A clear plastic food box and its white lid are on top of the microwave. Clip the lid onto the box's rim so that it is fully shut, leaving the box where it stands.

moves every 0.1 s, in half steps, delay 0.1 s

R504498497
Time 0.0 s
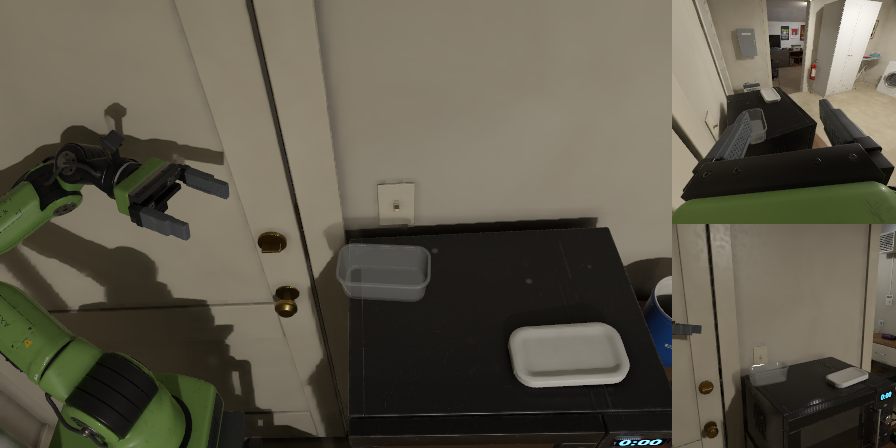C548 R439648392591510459461483409094e336659380

R508492497505498503500
R517482494509492507500
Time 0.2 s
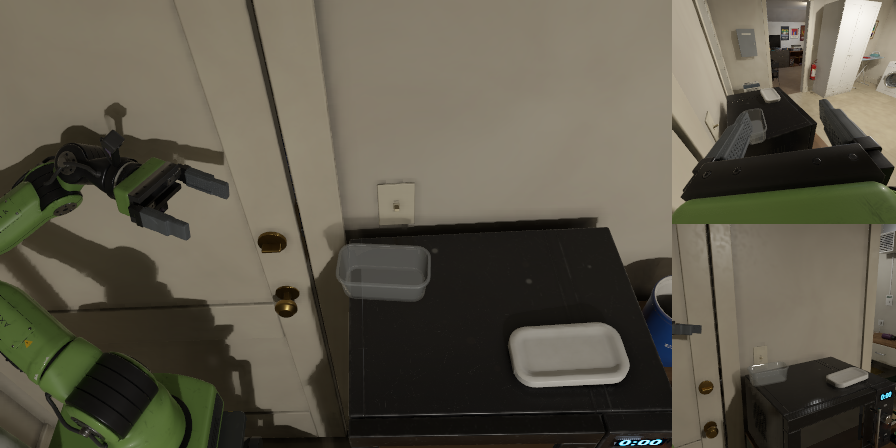C548 R440648392591511460462483409094e336659380

R531468490516486510500
R542458484522484513500
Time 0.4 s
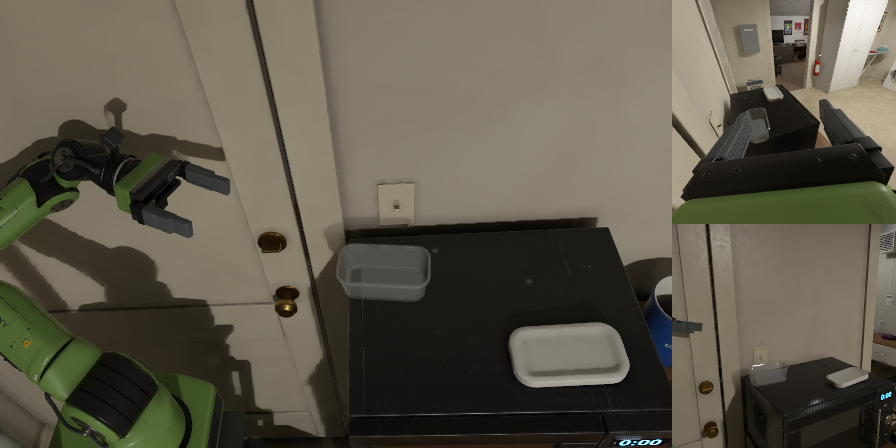C548 R441646391592515463465486407094e337656379

R554454480524482515500
R561456477527480516500
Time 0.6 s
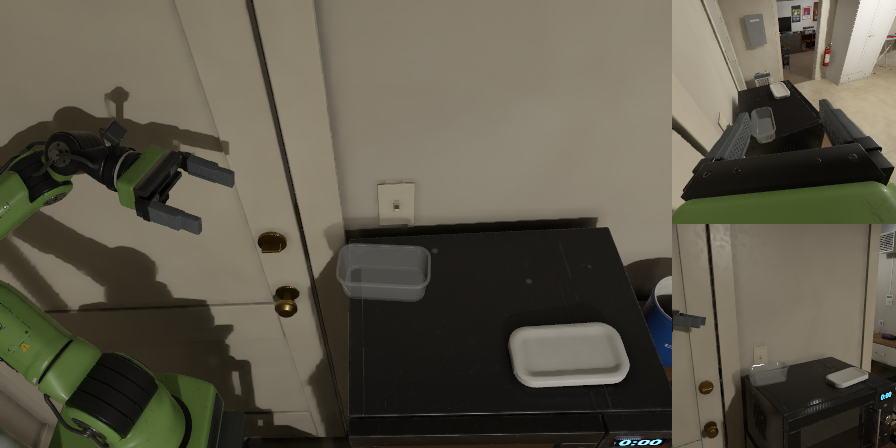C548 R446641390593523470472492404094e340648374

R571460472527482516500
R578464469527484516500
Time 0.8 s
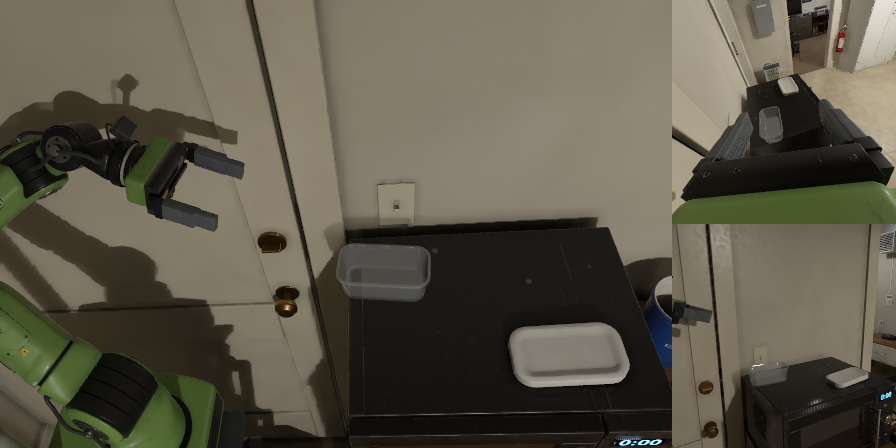C548 R453637388593531480479500402094e345639368

R586472464527484516500
R591480461527486516500
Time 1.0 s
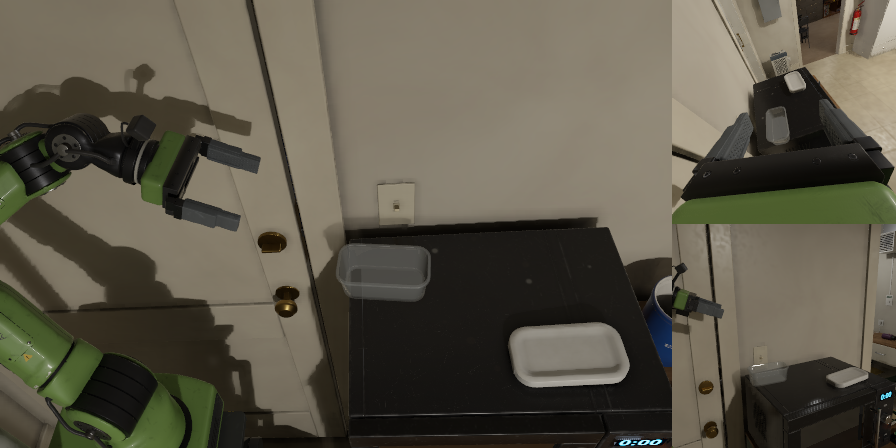C548 R461634385592539488484508402094e352631363

R595490460524490515500
R597498460522492515500
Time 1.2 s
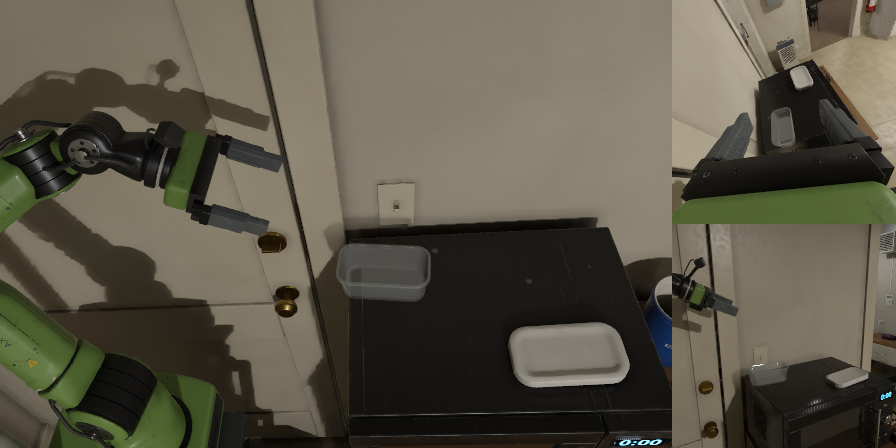C548 R471632381589545496488516402094e361624356

R598506462520494515500
R596514462518494514500
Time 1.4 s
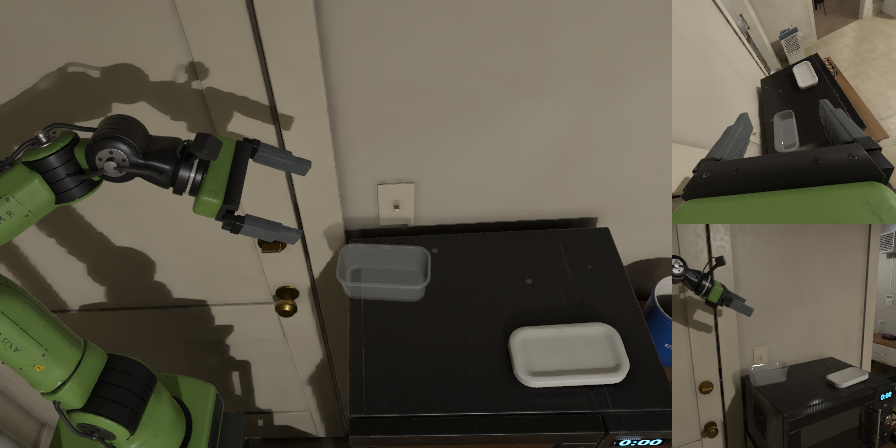C548 R481632377586550502489523403094e370619352

R595522460514496512500
R591528461512498512500
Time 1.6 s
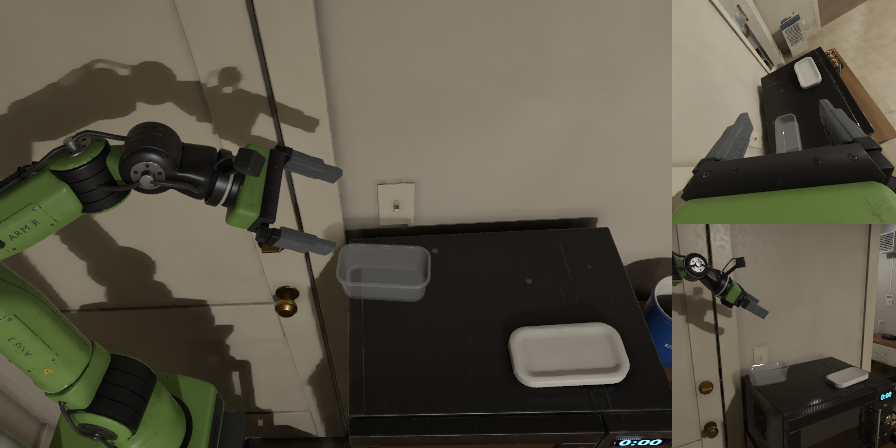C548 R491634373583555507490529405094e380616349

R590532463510500513500
R588538463508500513460
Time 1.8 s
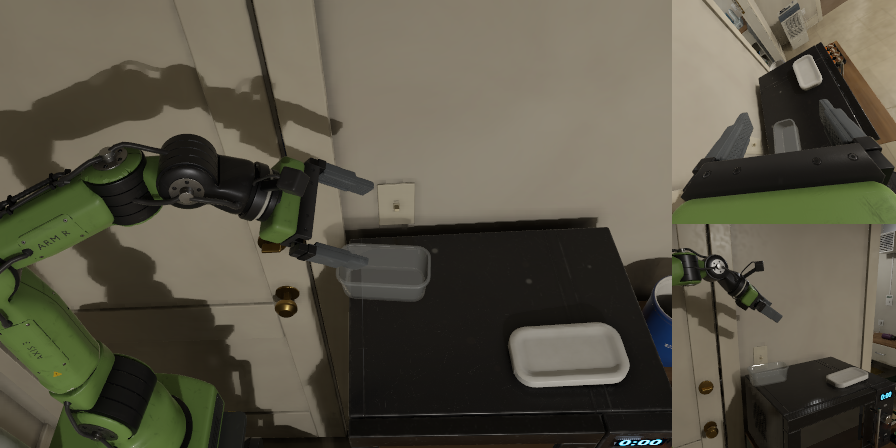C548 R501638369581559510488532406094e390614347

R586544464506500511460
R584550464504500512460
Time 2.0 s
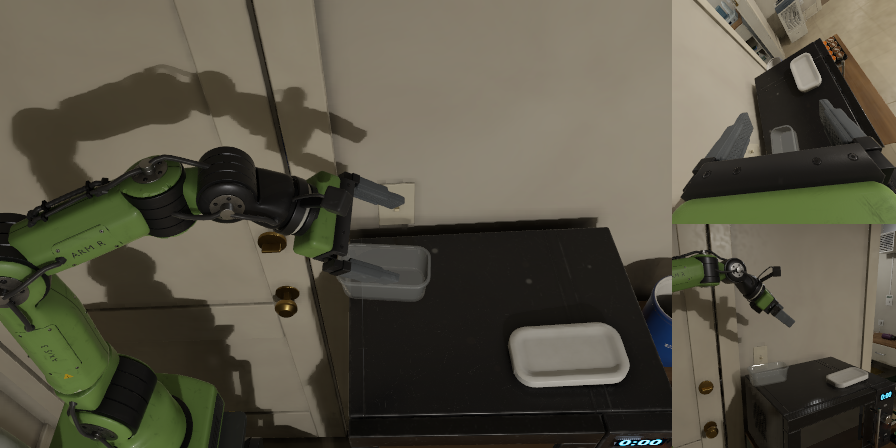C548 R510642366577562511487533407094e400614345

R580556465502500512500
R578560465498502512460
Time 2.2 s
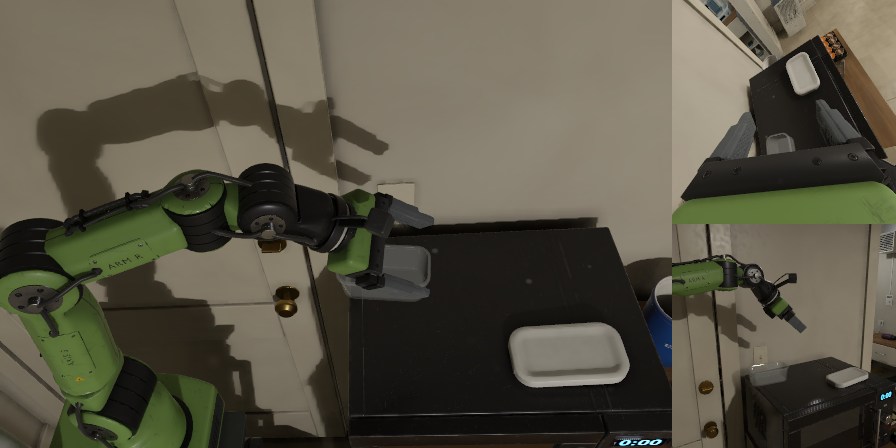C548 R519648362574566512485533407079e409614343

R574564467495502511462
R571568472493500511500
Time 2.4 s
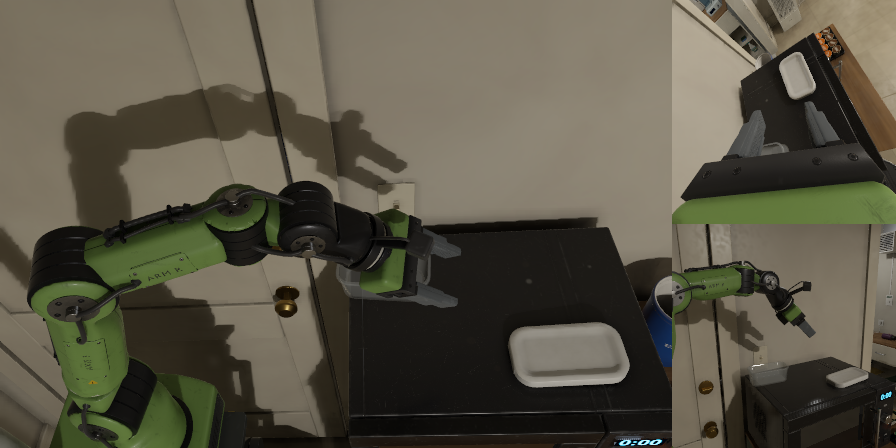C548 R527654359571569511483532407050e419617341

R567570472490498512500
R565574471486498512500
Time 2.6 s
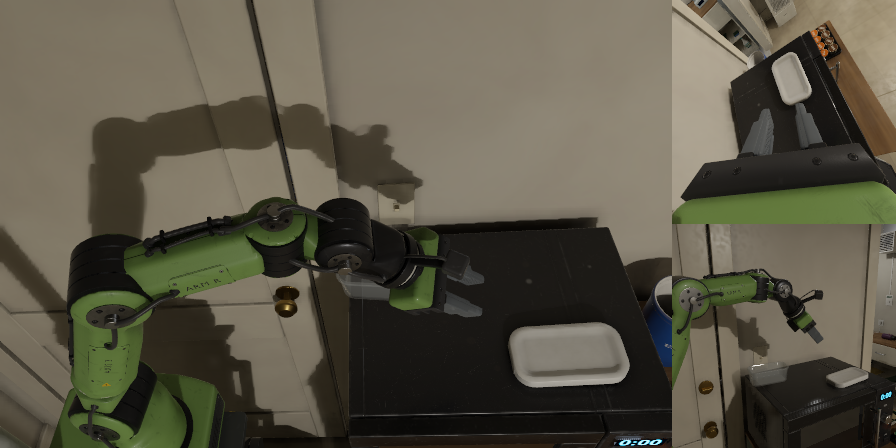C548 R535662356568573509482528406033e428620340

R561578475483498510500
R559582478481496511500e574550526
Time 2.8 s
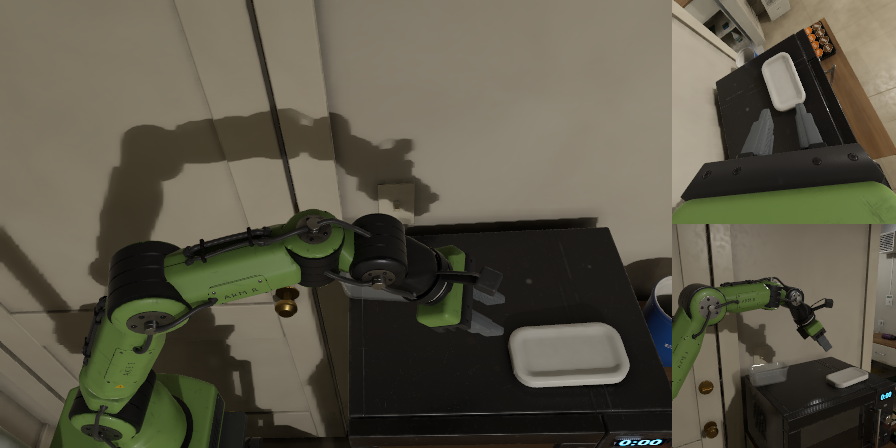C548 R542670353564576505482522404033e437624341

R552578483479494511500e568552535
R543570488479494509500e558550536
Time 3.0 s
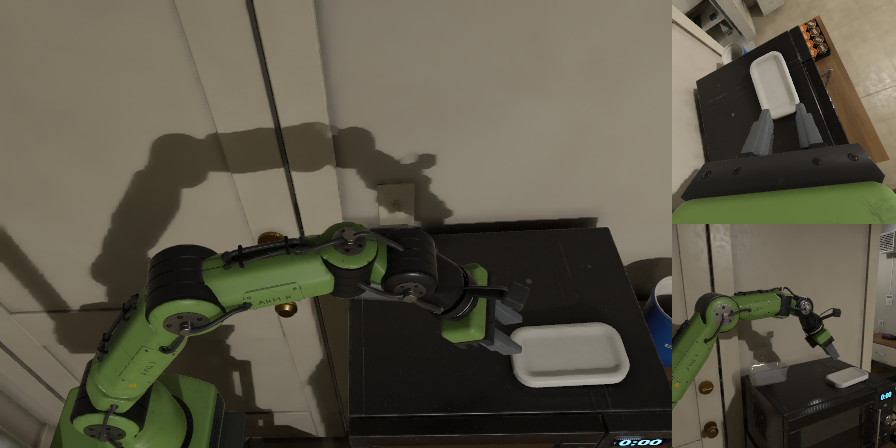C548 R548679350561579501482514403033e446629343

R531558492481494507500e545544530
R521544493484494504500e534536524
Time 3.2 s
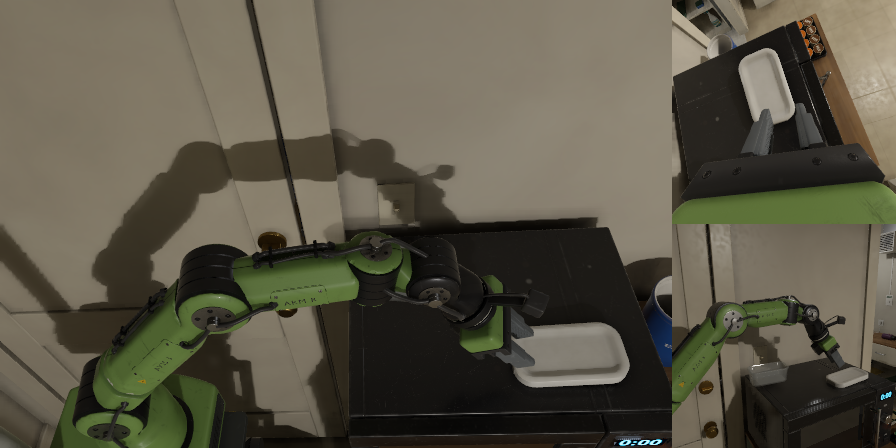C548 R553687349558581496484506401033e452635347

R512526496490496503500e518522516
Re509510507
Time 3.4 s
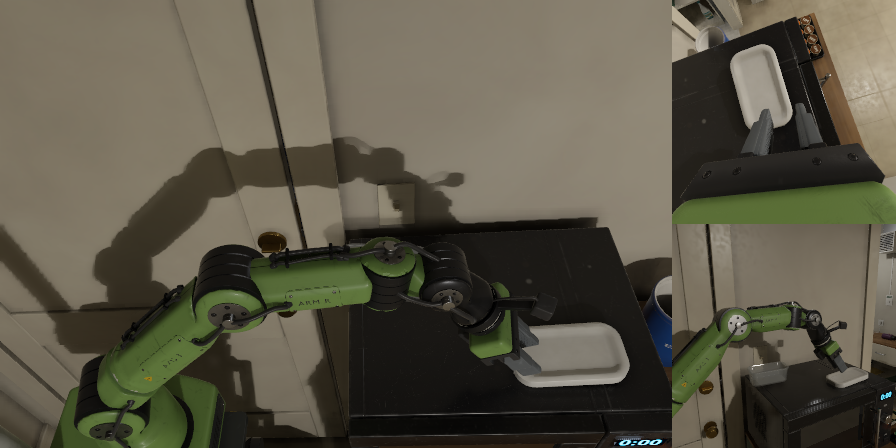C548 R555691349557582493486501401033e456639350

hold
hold
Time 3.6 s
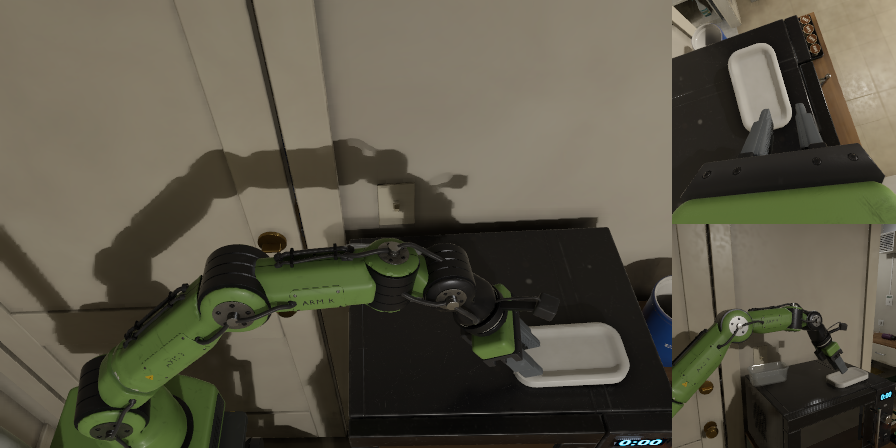C548 R555692349556582492487500401033e457640351

hold
hold
R496496499
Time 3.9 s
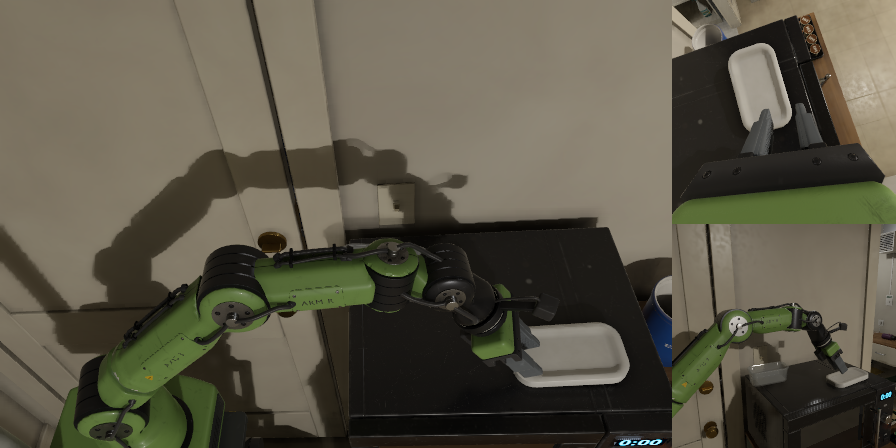C548 R555692349556582492487500401033e457640351

R495494497
hold
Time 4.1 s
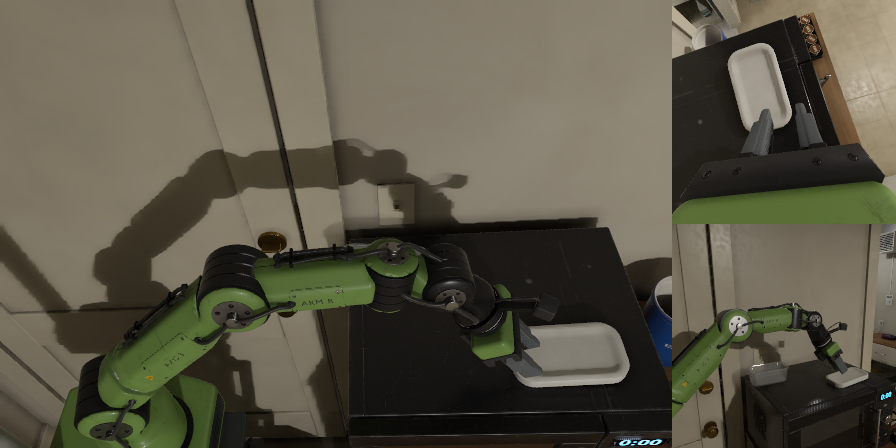C548 R555692349556582492487500401033e457640351

hold
hold
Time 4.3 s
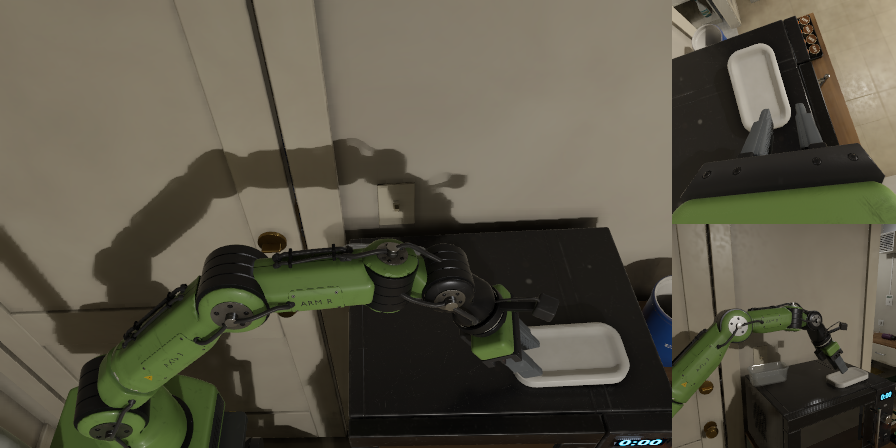C548 R555692349556582492487500401033e457640351

R514500498499498496500
R530504496499494492500
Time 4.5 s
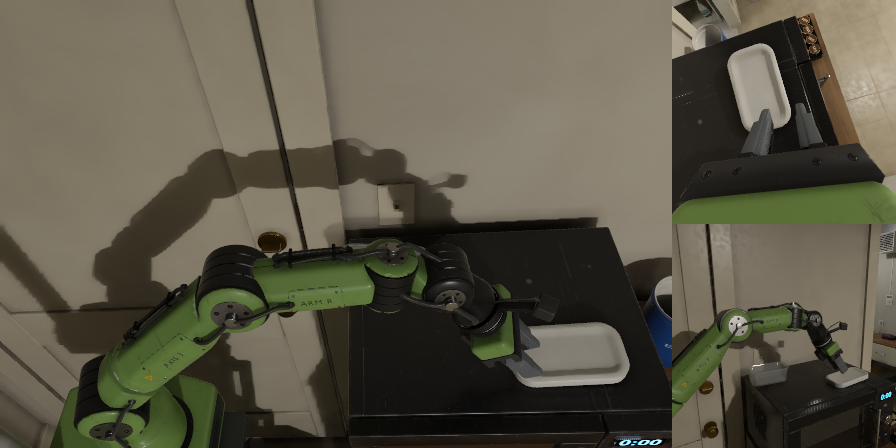C548 R555692349557582493487500401033e457640351

R542514494499490490500
R546520494500488488500
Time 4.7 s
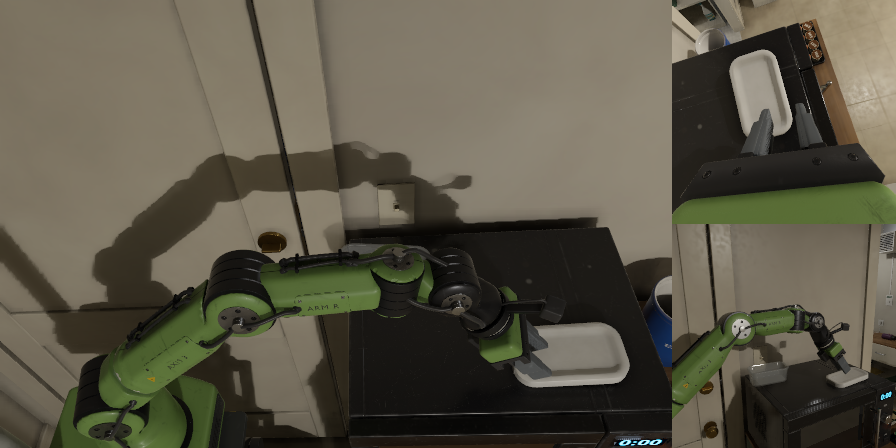C548 R559693348559580494490500401033e459642350

R539528492500488486500e523528495
R530534496500488486500e516522502
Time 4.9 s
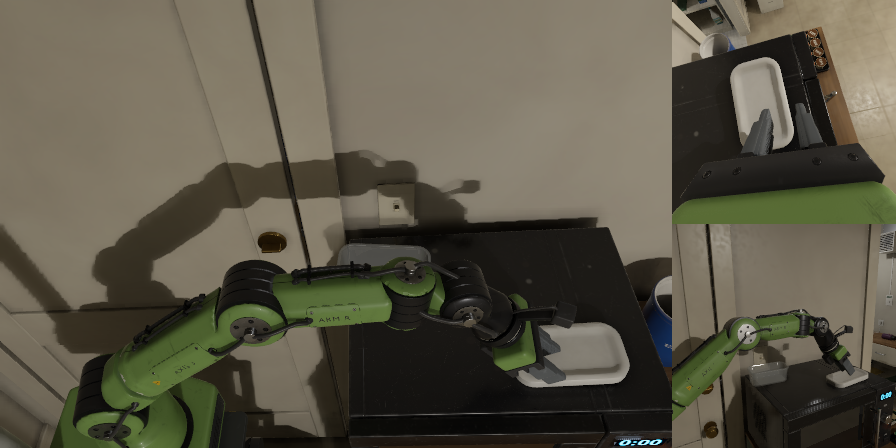C548 R565695348563578496494500400033e462646348

R516532500499492492500e511516505
R506526499499496496500e507512505
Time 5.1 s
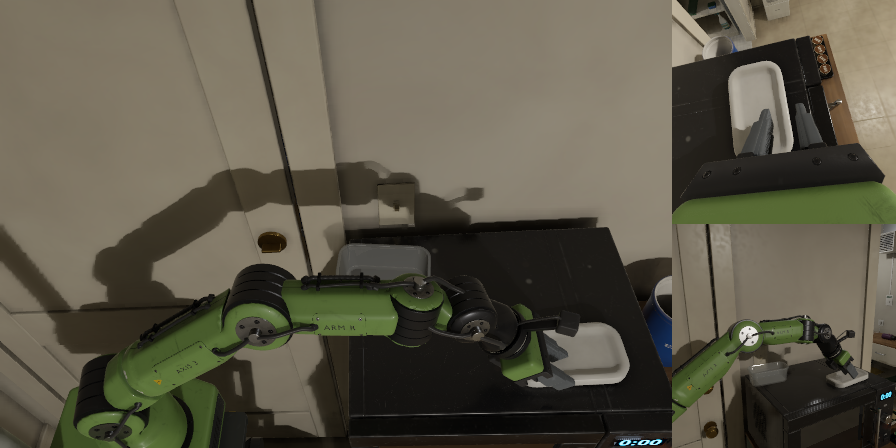C548 R568699347566575499498500400033e464648349

R500518498e505508505
R498510500
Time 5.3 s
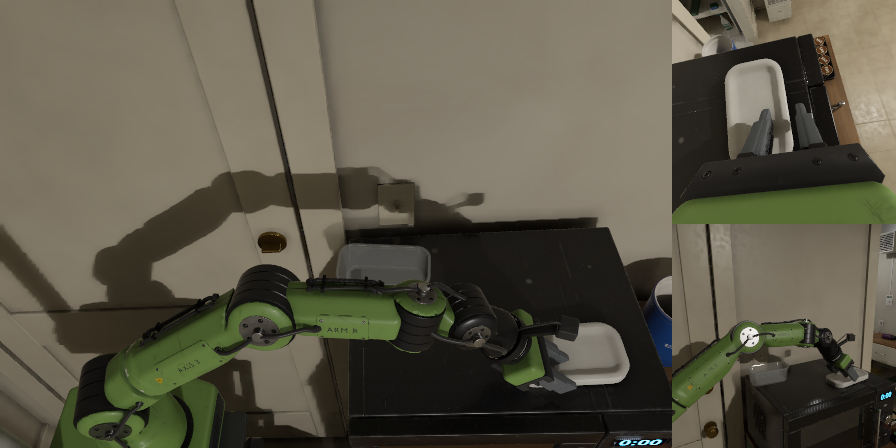C548 R568702347567574499499500400033e464649349

R498502500
hold
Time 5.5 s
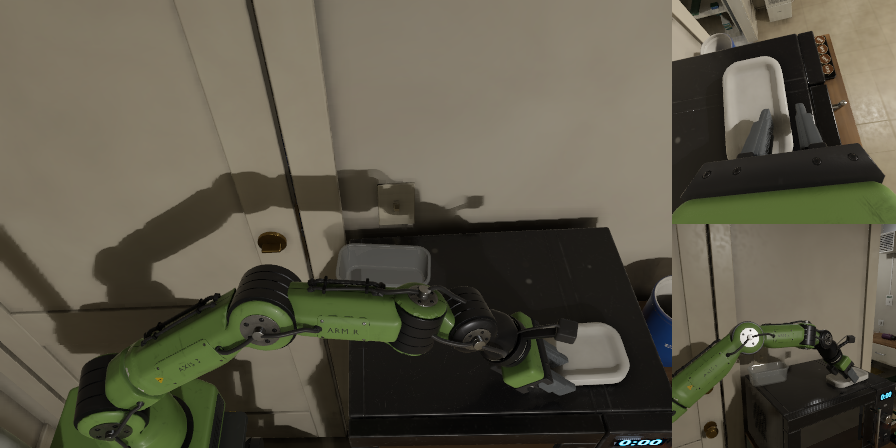C548 R568703347567574499499500400033e465650350

R498498498500500500467
hold
hold
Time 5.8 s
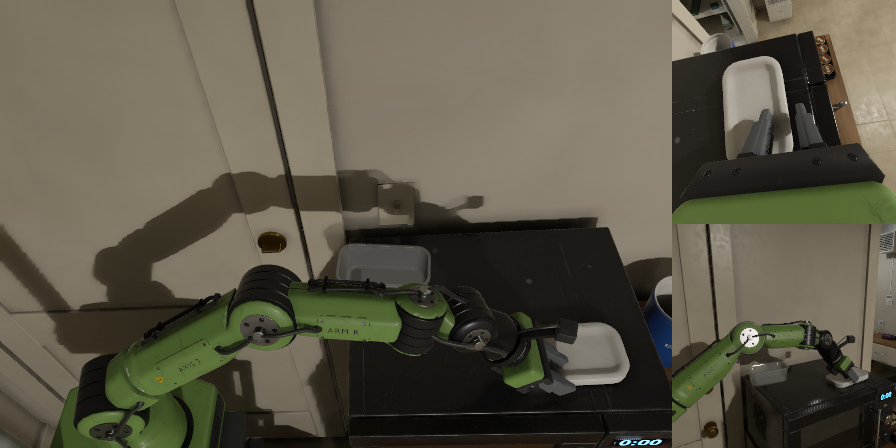C548 R568703347567574499499500400033e465650350

hold
hold
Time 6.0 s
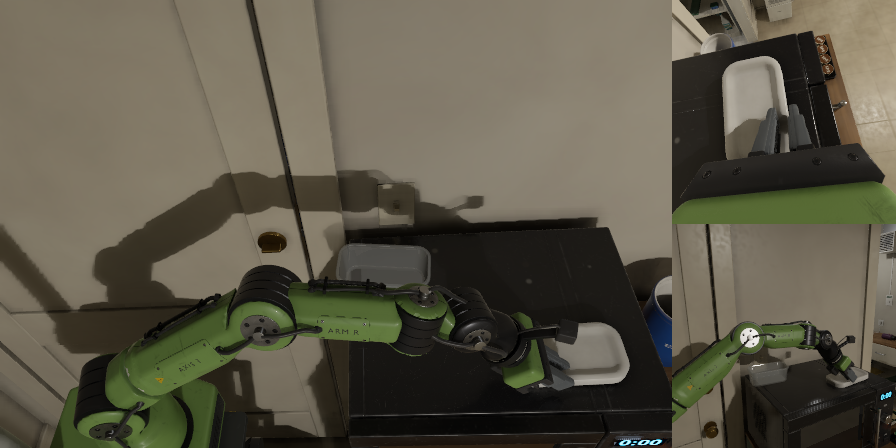C548 R568703347567574499499500400012e465650350

hold
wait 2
R494480501
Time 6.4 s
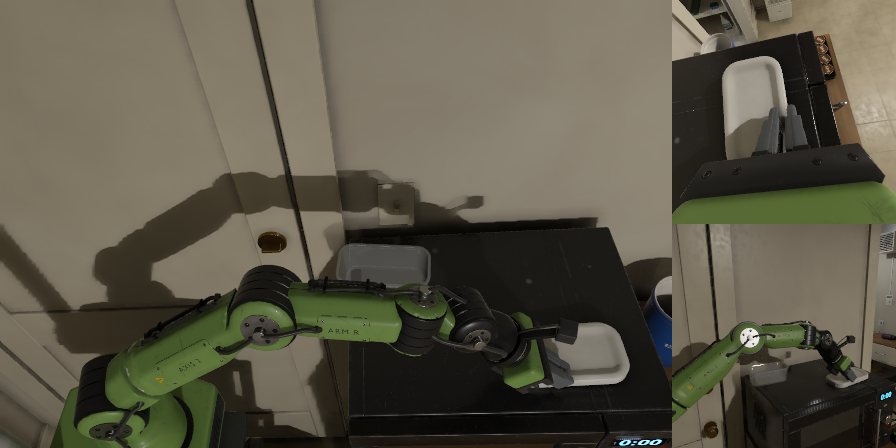C548 R568703347567574499499500400011e465650350

R488464504
R472448514504502499500
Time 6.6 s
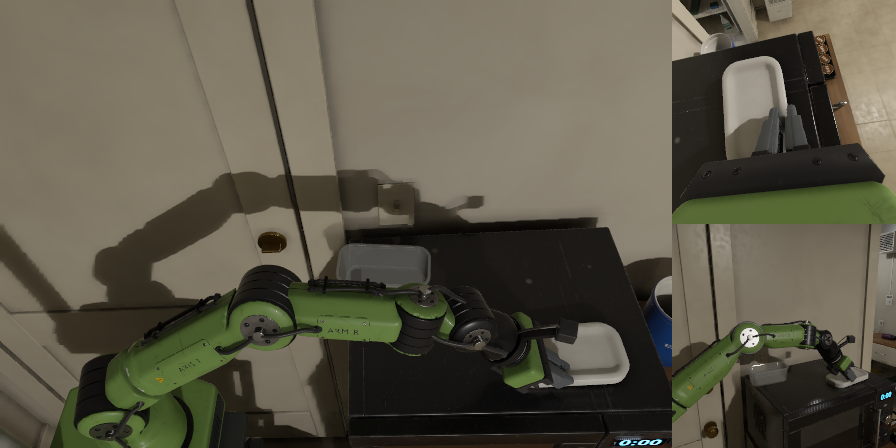C548 R568702347567574499499500400011e465650350

R455442523506504501500e462454519
R436444533508506503500
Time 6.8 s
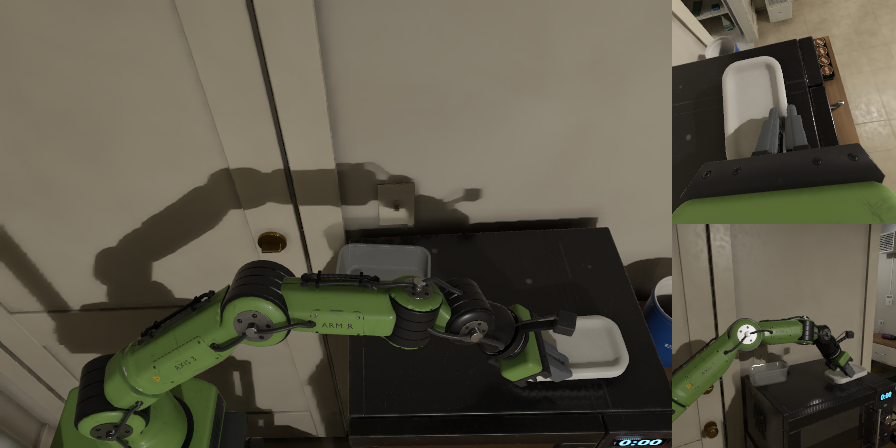C548 R566698348567574500498501400011e462646350

R421454541508506503500
R413464544506504503500
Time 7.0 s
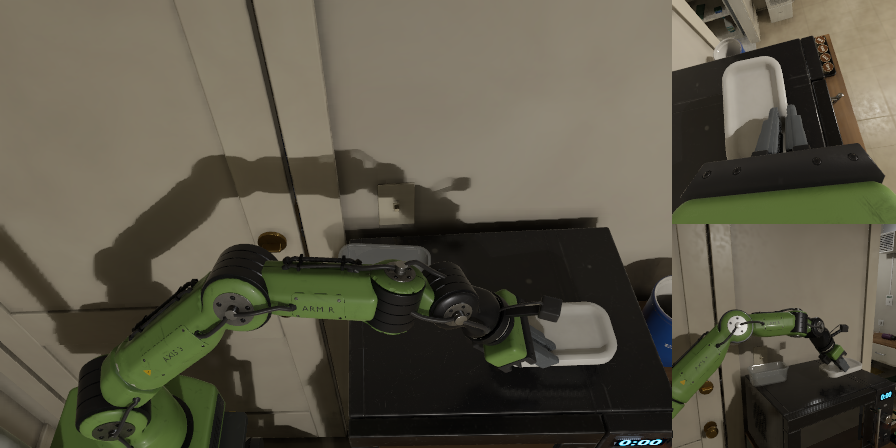C548 R560692352567575500496504400011e456640353

R410470547506504503500
R410478547506504503500
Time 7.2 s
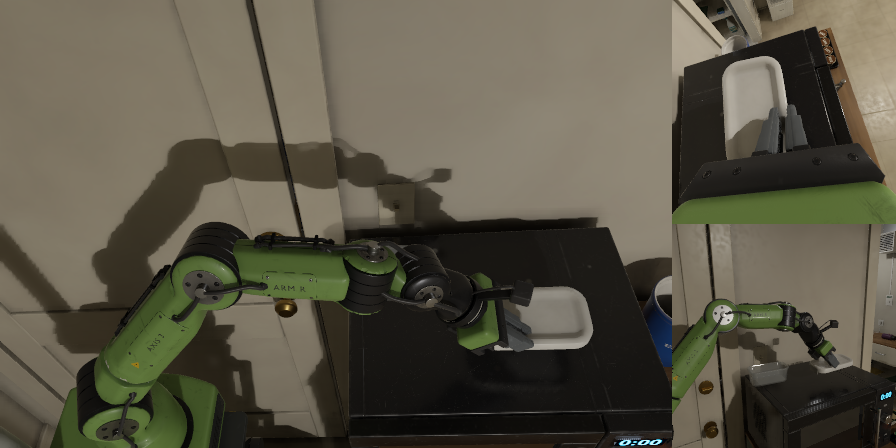C548 R551688356566575501495507400011e448633357

R410482547506504503500
R410488547505504503500
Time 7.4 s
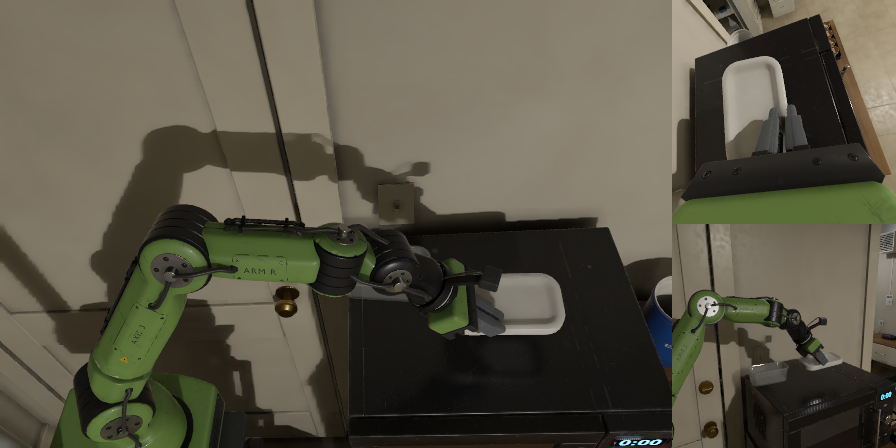C548 R541685361566575502493509401011e440628359

R408490547505504503500
R408494549505504503500
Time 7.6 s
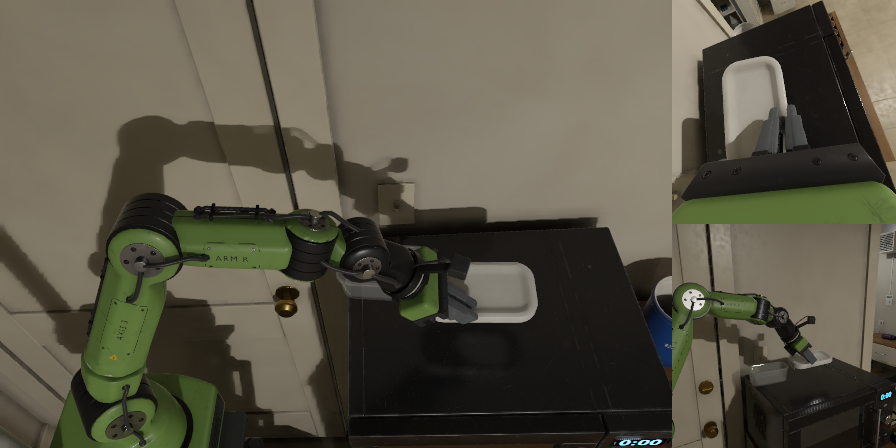C548 R532684366565576503492511401011e431623360

R408498549504504501500
R408502549504504501500
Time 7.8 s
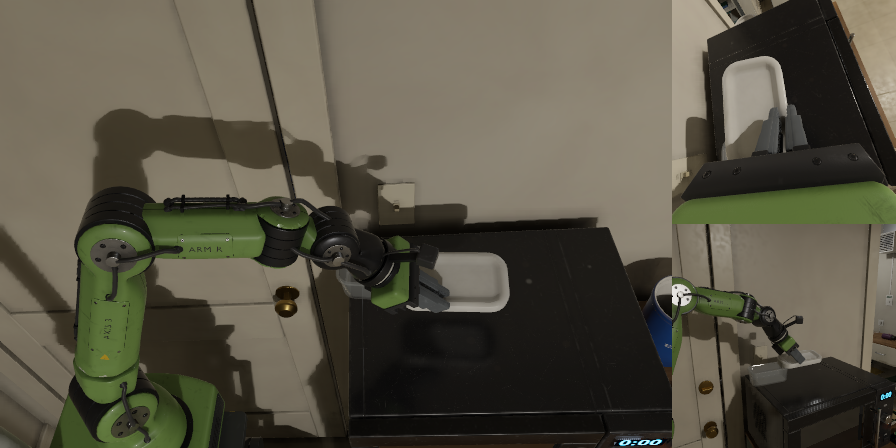C548 R523684371565576504491513401011e423620359

R412504547505504503500
R423506541505504503500
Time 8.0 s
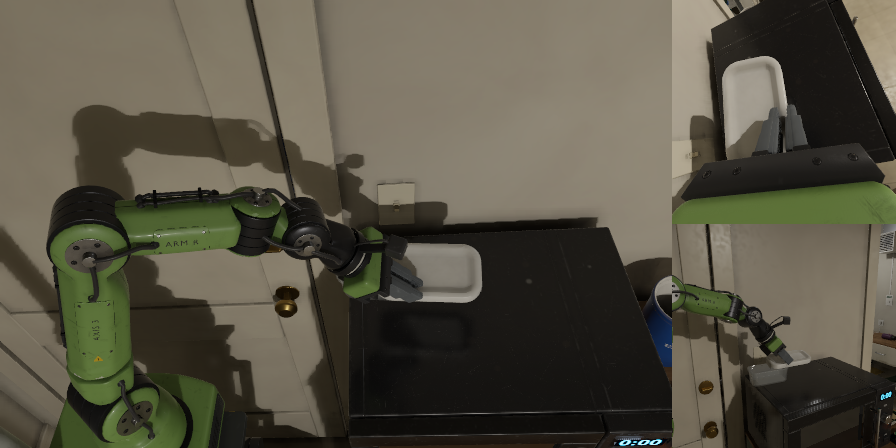C548 R513684376565576504489515402011e416617357

R438510533
R457510522
